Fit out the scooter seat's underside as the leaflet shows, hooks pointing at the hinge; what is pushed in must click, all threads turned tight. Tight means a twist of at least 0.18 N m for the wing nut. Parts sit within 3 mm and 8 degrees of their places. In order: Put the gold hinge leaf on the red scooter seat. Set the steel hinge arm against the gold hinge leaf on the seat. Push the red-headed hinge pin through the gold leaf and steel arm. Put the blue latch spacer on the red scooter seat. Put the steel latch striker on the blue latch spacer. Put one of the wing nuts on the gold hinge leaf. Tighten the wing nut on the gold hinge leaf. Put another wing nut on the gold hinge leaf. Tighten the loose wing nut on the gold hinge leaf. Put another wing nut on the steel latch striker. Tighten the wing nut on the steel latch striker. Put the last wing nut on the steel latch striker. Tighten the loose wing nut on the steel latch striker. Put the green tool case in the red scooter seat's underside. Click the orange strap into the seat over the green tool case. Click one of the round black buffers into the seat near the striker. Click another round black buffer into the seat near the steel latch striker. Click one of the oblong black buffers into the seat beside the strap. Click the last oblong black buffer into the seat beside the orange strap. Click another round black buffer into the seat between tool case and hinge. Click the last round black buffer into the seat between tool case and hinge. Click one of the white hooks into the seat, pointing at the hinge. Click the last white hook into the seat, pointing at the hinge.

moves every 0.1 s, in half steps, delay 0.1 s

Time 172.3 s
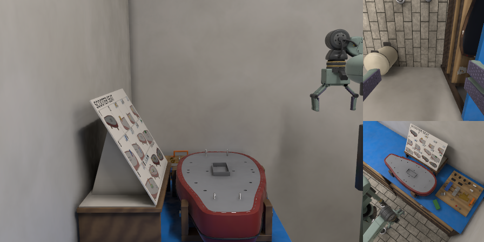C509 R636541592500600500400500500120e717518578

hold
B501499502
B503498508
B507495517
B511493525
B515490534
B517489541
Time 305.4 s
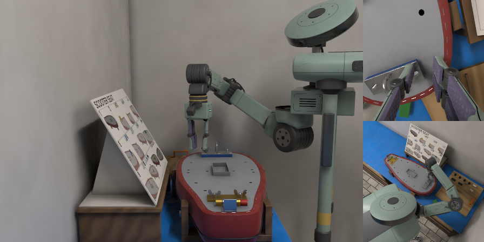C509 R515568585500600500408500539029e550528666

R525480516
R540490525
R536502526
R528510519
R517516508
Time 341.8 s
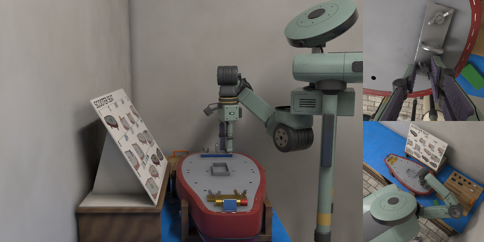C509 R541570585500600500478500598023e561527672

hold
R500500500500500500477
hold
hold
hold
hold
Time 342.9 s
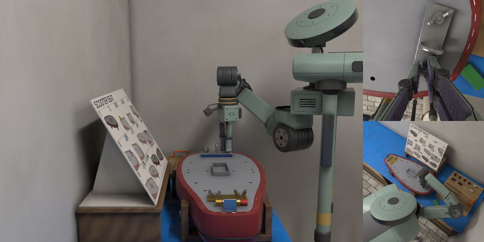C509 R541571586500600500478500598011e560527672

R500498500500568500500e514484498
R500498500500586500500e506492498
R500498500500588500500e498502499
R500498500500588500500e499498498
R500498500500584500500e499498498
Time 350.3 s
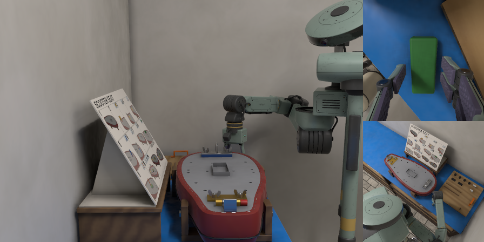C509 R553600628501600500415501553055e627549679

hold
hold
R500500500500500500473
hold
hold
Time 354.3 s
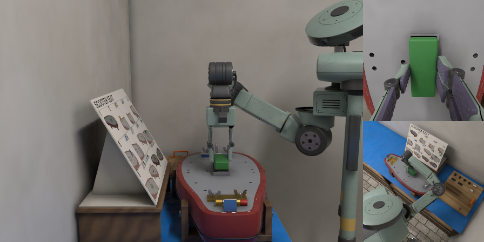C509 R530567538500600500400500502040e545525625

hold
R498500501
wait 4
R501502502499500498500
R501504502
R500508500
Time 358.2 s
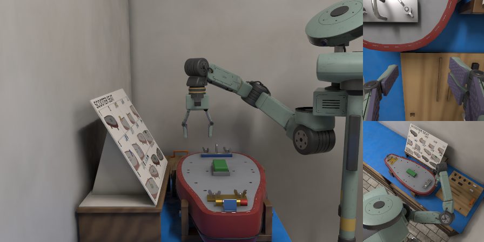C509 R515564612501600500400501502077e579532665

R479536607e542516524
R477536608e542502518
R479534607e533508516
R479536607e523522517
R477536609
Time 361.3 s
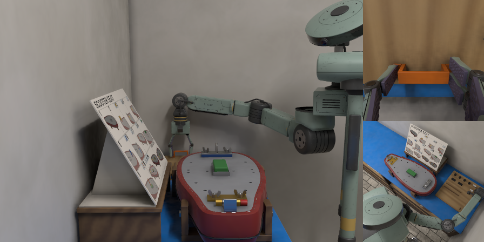C509 R499601693500600500400500502077e587553675

hold
hold
hold
hold
hold
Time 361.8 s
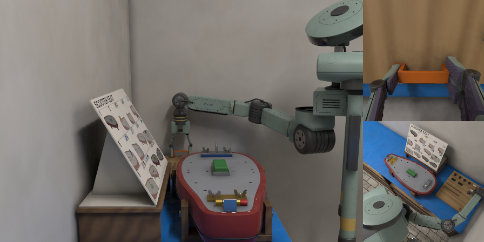C509 R499601693500600500400500502067e587553675

hold
hold
R500478494
R502454483
R510442452
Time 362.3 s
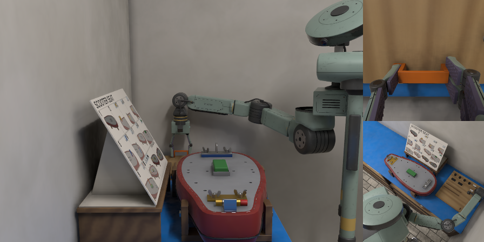C509 R499600692500600500400500502067e587552675

R516450419
R519456402
R520458397498500499500
R522458397
R521460399
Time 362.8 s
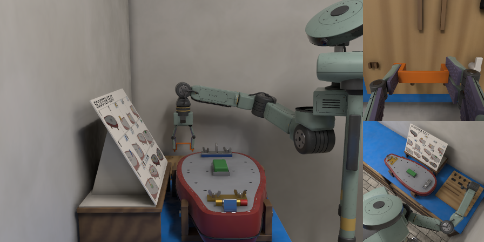C509 R502587673499600501400499502067e591545675

R520460397
R520458395
R522458395
R521460399
R520458397
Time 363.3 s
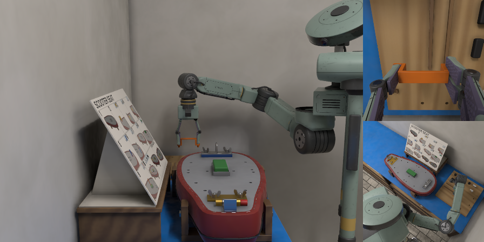C509 R508577647500600501400500502067e592538673

R521458399
R520458395
R518460398
R520458395
R520458397
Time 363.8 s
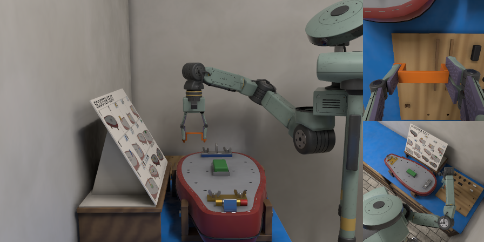C509 R513566621500600500400500502067e587530667

R520458397
R520460397
R520466397e454480460
R522474395e444494459
R521490393e441496456
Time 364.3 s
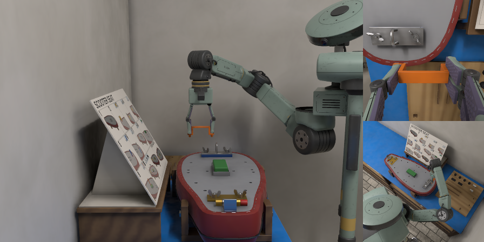C509 R519556595500600501400500503067e578521658

R521502393e434506453
R521514393e437506450
R519520393e432514446
R519520393e432514439
R521520393
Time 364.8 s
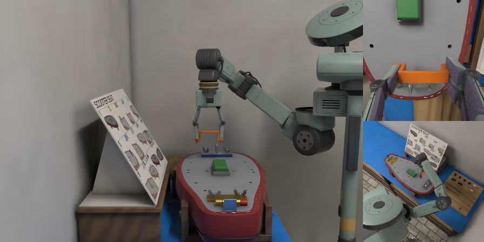C509 R524557567500600501400500503067e561521645

R523522392e443506426
R522520397e443516424
R515526417e455518440
R510528444e473510460
R506518476
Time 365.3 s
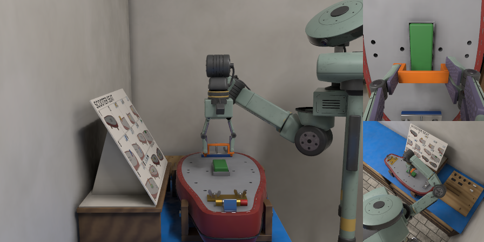C509 R529562541500600501400500502067e547524627

R502506493
hold
hold
hold
R500502500
R498504501
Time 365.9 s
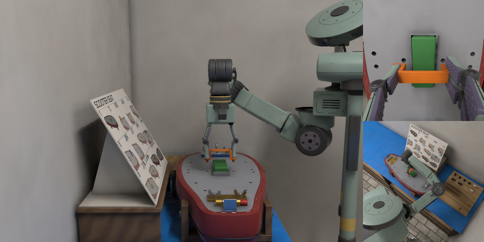C509 R530565538500600500400500502067e545525625

R498508501
R500510500
R500512500
R500512500
R500512500
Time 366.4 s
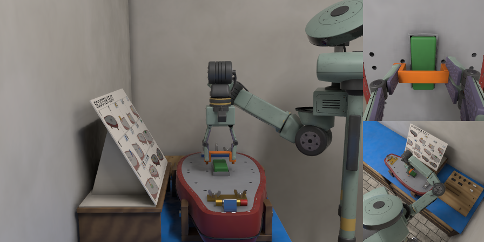C509 R530567538500600500400500502067e545525625

R500512500
R500512500
R500510500
R500510500
R500512500
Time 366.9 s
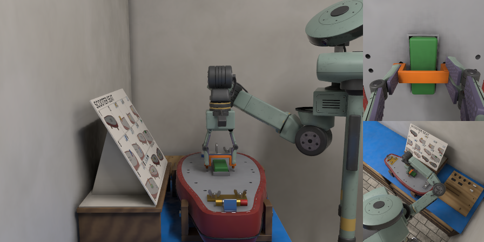C509 R530570538500600500400500502067e545527625

R500512500
R500512500
R500512500
R500512500
R500512500
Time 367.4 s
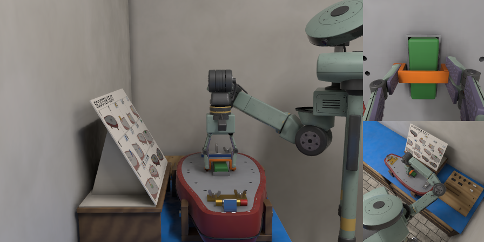C509 R530573538500600500400500502067e544528626

R500512500
R500514500
R500518500
R500522500
R498528501
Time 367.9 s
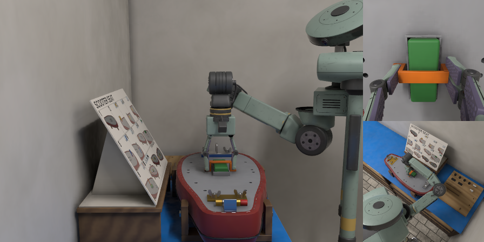C509 R530574538499600500400499503067e544528626

R498530501
R498536501
R498502501
hold
hold
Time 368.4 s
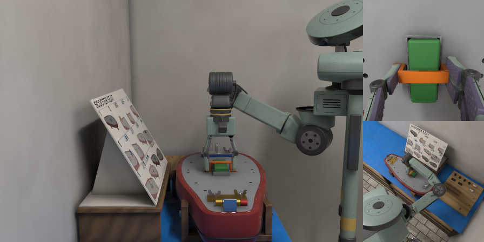C509 R530574538500600500400500503067e544528626

hold
hold
hold
R498500501
hold
hold
R500500500500500500500
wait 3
R500500500500500500511
hold
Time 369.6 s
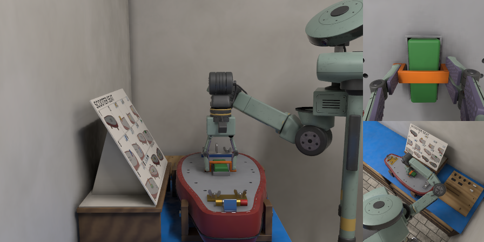C509 R530574538500600500400500503067e544528626

hold
hold
R500490500
R498466501502500499500
R491448515502500499460
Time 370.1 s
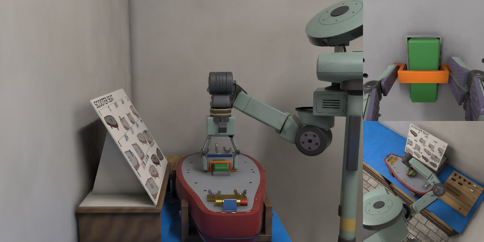C509 R530574538500600500400500503078e544528626

R477450545500500500460
R463466578500500500460
R457482594499500498463
R453492597
R454498599
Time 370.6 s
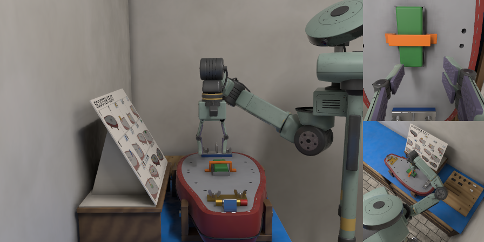C509 R524564551500600500400500503056e549527635

R452498602
R452496602
R452496600e535510545
R454500599e544492540
R454506599e540494535
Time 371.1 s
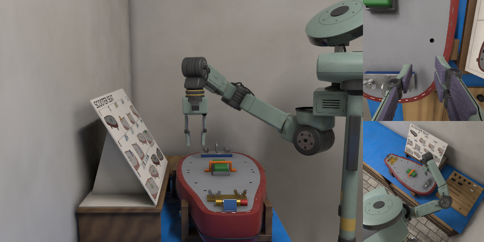C509 R511563577501600499400501502035e557533649

R453516597
R455530595
R456544590e529512530
R460552585e530506527
R460558585e521518525
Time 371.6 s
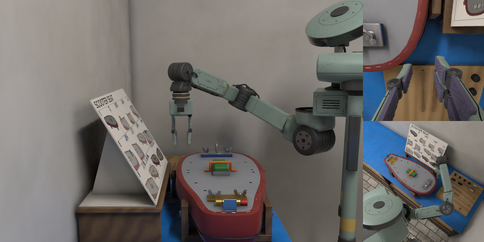C509 R500568601501600500400501502035e565535657

R462562583
R460564583
R464558576
R471546562
R480532542
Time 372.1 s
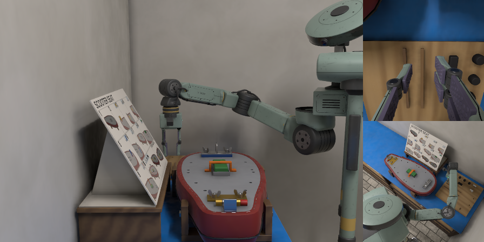C509 R490584623501600500400501502035e568542663

R489516522
R497504505
hold
hold
hold
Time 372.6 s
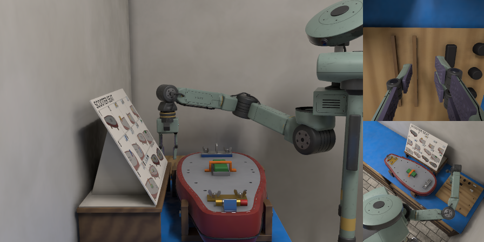C509 R487588628500600500400500502035e568545663

hold
R501500498
hold
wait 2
B503500500
B514500499
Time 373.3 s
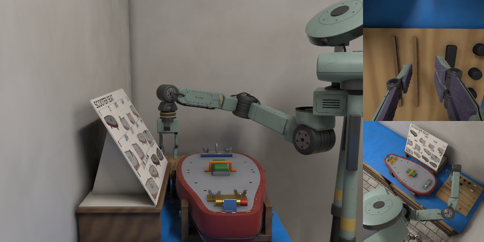C509 R487588628500600500400500503035e569545663

B528501499
B539501498
B538501498
B525500499
hold
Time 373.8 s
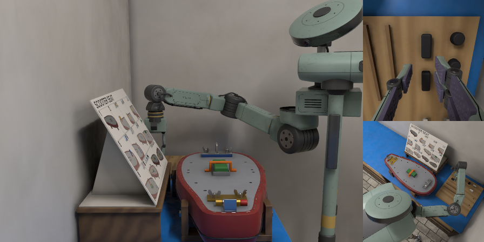C509 R473588635501600500400501503035e557545669

hold
hold
hold
hold
hold
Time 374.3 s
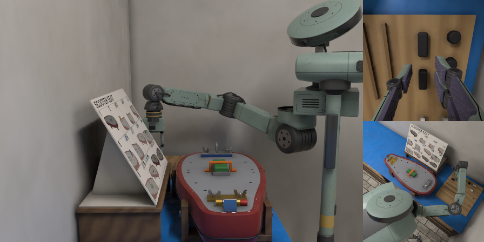C509 R473588635500600500400500503035e555545669

R490498523
R477500547
R468502573
R460506585
R459512594
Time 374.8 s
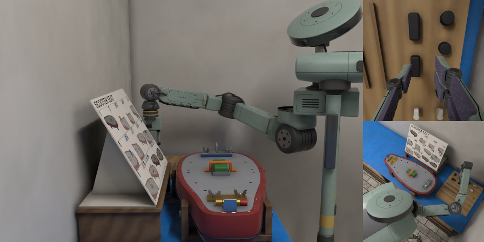C509 R468588645501600500400501503035e554545669

R460520591
R466520575
R474516557
R483510531
hold
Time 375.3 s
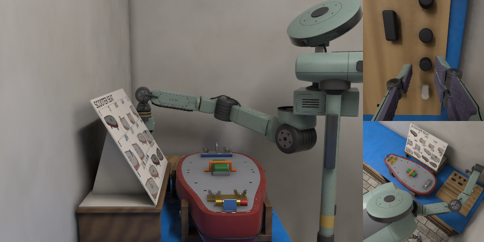C509 R460592665501600500400501503035e549548666

hold
R500500500
R501502502
R500514500501500502500
R499528498
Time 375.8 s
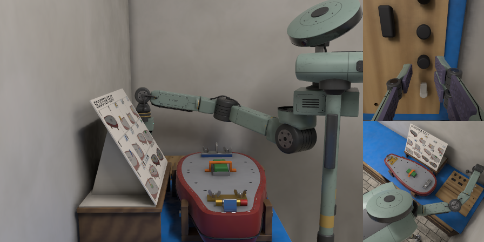C509 R459593665500600500400500503035e548548666

R499534498
R499534498
R500528500
R500520500
R500510500
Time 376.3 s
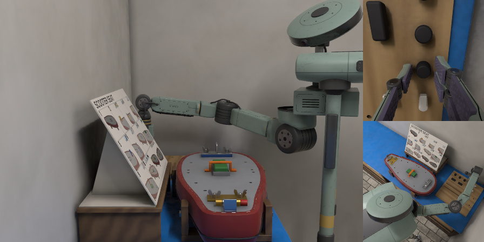C509 R459601665500600500400500503035e549552667

hold
hold
R500500500500500500475
hold
hold
hold
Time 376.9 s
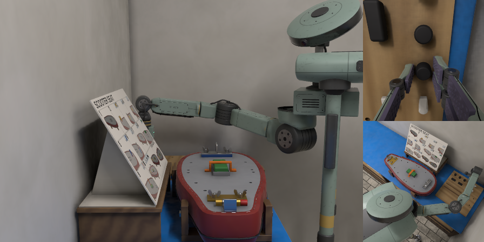C509 R459601665500600500400500503026e549552668

hold
hold
hold
hold
hold
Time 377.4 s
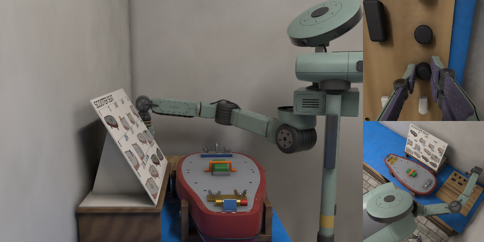C509 R459601665500600500400500503021e549552668

hold
R503476495
R507452486
R520440459
R535448431
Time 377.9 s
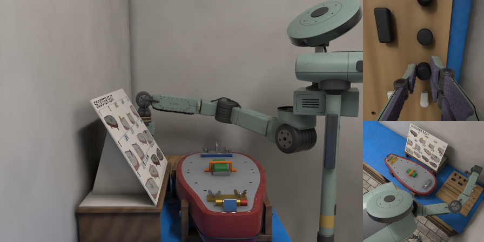C509 R460595663499600500400499503021e549550667

R543456414
R544458410499498498500
R544458408
R544460410
R544458410
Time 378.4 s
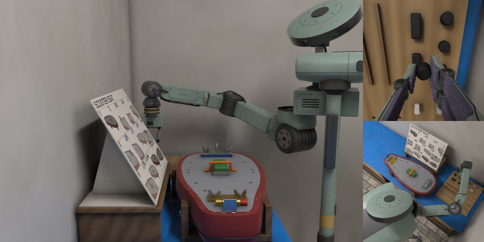C509 R471584641499600501400499502021e555543669

R544458410
R544460410
R545458405
R544460410
R545458405
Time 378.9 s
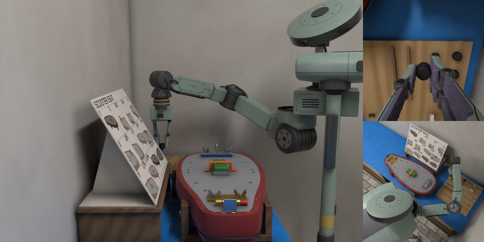C509 R483573618499600501400499502021e555536667

R544460408
R544460408498498501500
R544472410
R547486405
R547504403
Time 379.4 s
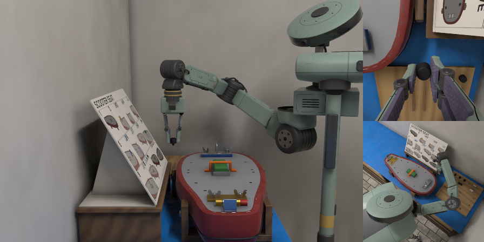C509 R494564594499600501400499501021e552528661

R547514403
R547520405
R546520407e458504459
R536524426e452526467
R525524448e463528477
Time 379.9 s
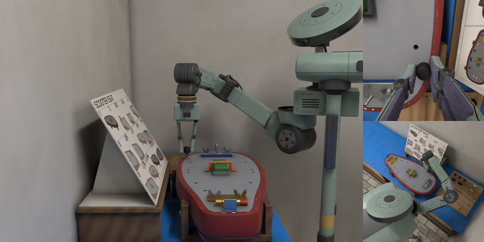C509 R506568570499600501400499501021e545524651

R512518474
hold
hold
hold
hold
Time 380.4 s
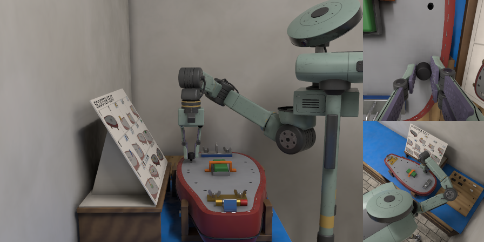C509 R508571565499600500400499501022e540528648

hold
R499502498
R499504498
R499508498
R500510500
R500512500
R500512500
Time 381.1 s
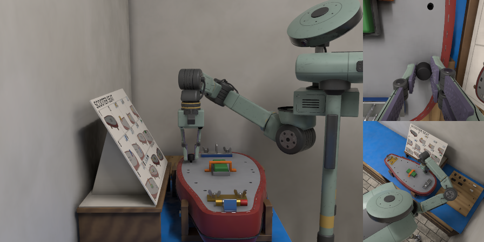C509 R508572565499600500400499501022e540528648

R500514500
R500512500
R500512500
R500518500
R500522500
